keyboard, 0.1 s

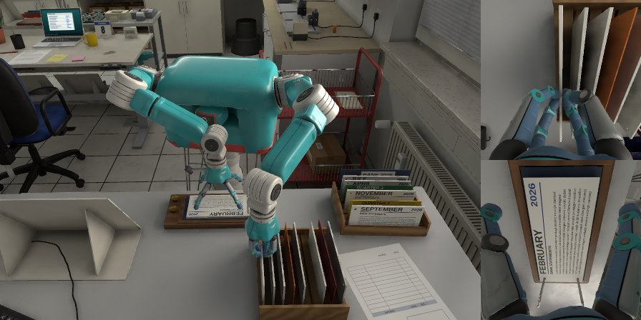R -87 761 886, 1 100 -2, 71 1 70, 126, tips 0 -94 108, 94 0 110, 0 95 109, -95 0 109. L 37 722 621, 0 100 0, 71 0 71, 4, tips 0 9 123, 9 0 123, 0 -9 123, -8 0 123. Base. Camera 1583, -1 57 82, 100 2 0

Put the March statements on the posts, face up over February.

R> r22 s1 k1 q1 l1 L> r16 x4
